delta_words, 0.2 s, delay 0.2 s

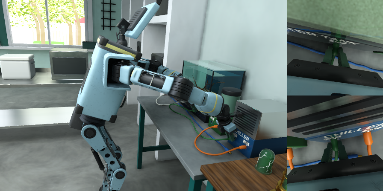R 533 560 1005, 49 86 13, 27 0 -96, 18. L 424 560 1405, 48 87 14, 26 1 -97, 18. Base. Camera 1415, 2 31 95, 100 -6 0

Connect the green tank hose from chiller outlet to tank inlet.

R left 2 tipaway 0 open 18 L left 3 tipaway 0 open 18 B499500500
